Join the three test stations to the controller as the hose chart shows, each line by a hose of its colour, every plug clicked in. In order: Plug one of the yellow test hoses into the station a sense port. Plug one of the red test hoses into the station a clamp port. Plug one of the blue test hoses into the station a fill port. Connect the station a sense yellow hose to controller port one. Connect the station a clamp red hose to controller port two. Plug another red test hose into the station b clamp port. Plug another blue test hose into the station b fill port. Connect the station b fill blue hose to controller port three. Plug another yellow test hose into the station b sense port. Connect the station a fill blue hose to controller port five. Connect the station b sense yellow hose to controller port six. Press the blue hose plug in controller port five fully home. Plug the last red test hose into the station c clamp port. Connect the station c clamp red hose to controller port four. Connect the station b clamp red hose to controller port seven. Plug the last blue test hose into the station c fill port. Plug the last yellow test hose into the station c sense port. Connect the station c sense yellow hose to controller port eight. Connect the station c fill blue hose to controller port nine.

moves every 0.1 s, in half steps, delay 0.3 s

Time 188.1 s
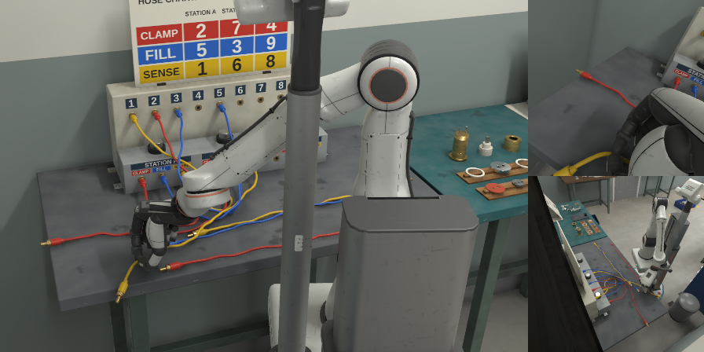C529 R438727556473595486452500588000t526555655i529573657m509562592r486558582l470558574e555603526

R500520503501502502500t502519490i502483489r500502499
R503516500i504482488
R503508500t503513493i502489492m500499504r500500502l501499502
R503502500t502500497i500503497m500498510r500498505l501498505
Rt501491501i498513499m500500510r500497512l502496508
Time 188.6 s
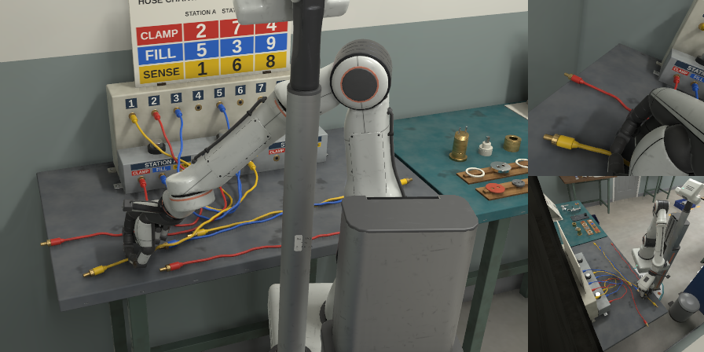C529 R432731562472595487459500591000t524556655i527574657m509564589r486560580l469559572e545604527

Rt500489501i497514500m500498511l501497509
Rt500490502i498511501m499500508
Rt500492501i500503501m499499505r500500503
Rm500501502l500500502
Rt500495501
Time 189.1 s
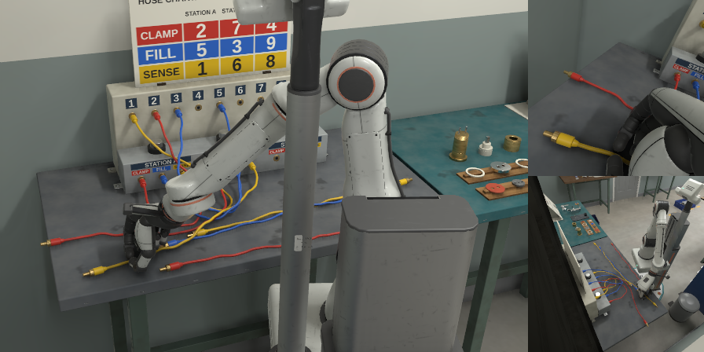C529 R432732562471595488459499591002t525550654i525585656m509562600r486557590l470555581e544604528

R502490499
R502478499t499496501i499502500
R496466495t499499500
R488462489498498501500t500502499
R469468477500496503500
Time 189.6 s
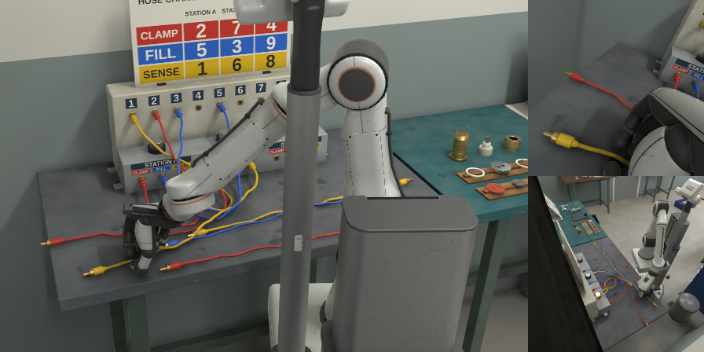C529 R432732562472595488459499591012t525541655i525588657m509562606r486557593l470555585e544604527

R454480466498492504500
R457492466497492503500t500501500
R466492474
R484494488500498503500
hold
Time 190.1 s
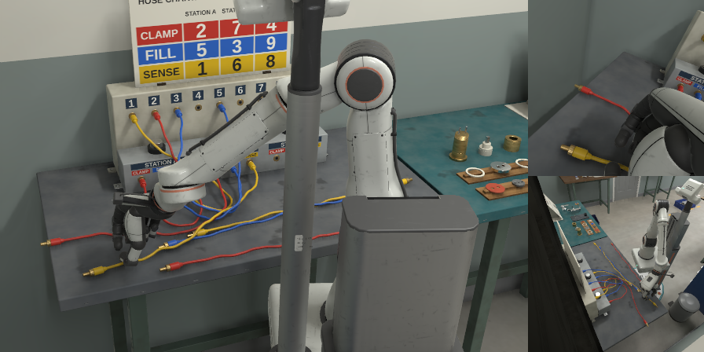C529 R426724557470595487457499590013t524542654i525590657m509562606r486557593l470555585e546604527

hold
R503498500498500501500
hold
hold
R490510498500496500500t500502500i500498499
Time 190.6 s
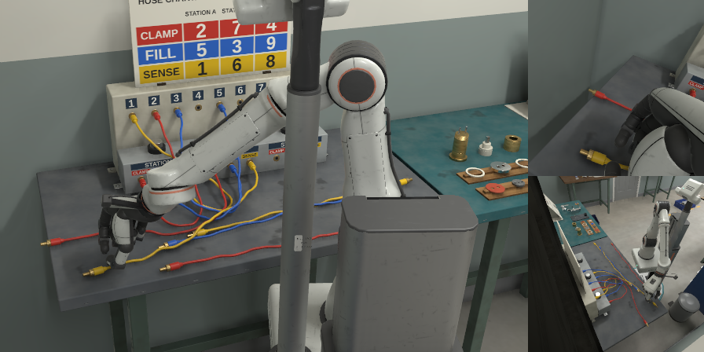C529 R421723553469594485454499589012t524543654i525590657m509562606r486557593l470555585e543604527

R480520496500492500500i500497499m500500499l500500499
R479528497500492500500i500498500m499500500l501500500
R486528499498494501500t500502499i500497499m500500499
R494526500t501508497i502492497m500500496r500500497l501501497
R500518500t500503500i501496500m500500501r500500501l500501500
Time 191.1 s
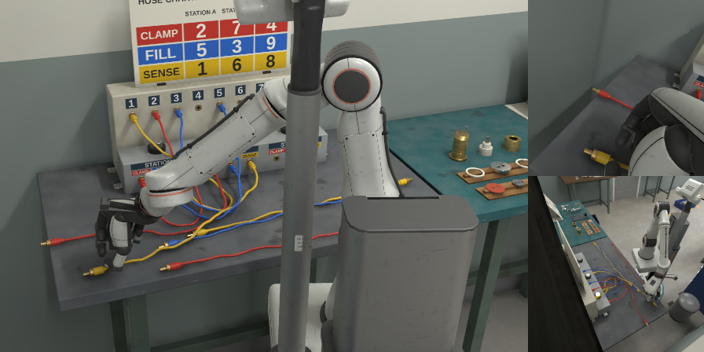C529 R419726553470594484452500588010t525544654i525589656m509562605r486557593l470555585e540605527

R503512500501500502500t500499501i500501501m500500502l500500501
R503510500t500501500i500499500m500500501r499500500l500500501
R503510500t499500501i499500501m500500501r500499500l500500501
R503510500t500502500i500498500m499500500r500500499l500500499
R503510500t500504499i501495498m500500496r500500496l500500496
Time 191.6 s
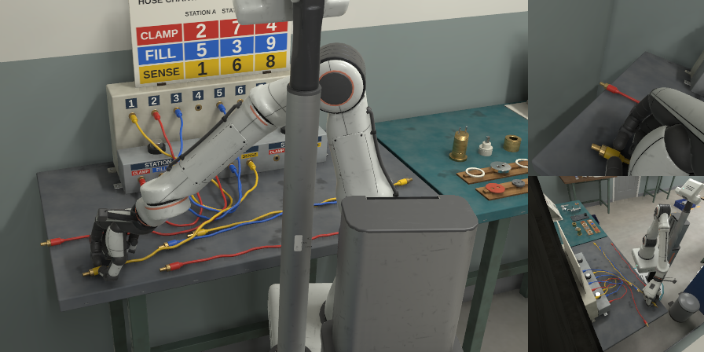C529 R416732552470594483449500586004t525548654i526584656m509562605r486557594l470556584e534606528

Rt501509497i502491496l501501496
Rt501515494i502486493m500500495r500500496l501501496
Rm500500495r500500496l501501497
Rt501515495i502487494r500501496l501501497
Rm500500496r500501496l500501497
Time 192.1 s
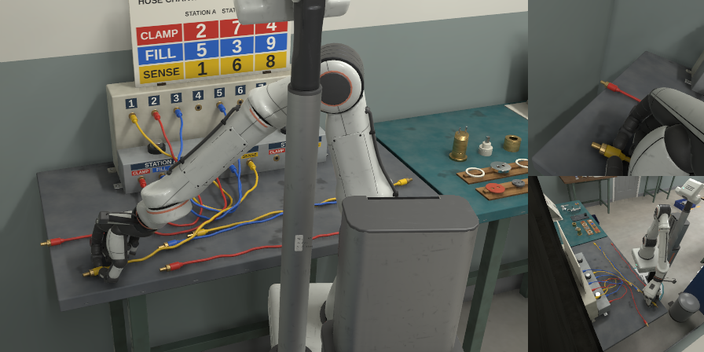C529 R417733552470594483449499586001t525550652i526582655m509562601r486557590l470556581e534606528

Ri503487494m500500496r500501496l500501497
Rm500500496r500501496l500501497
R501506502i502486493m500500496r500501496l500501497
R501500502
R503490503m500501497r499502498l500501498
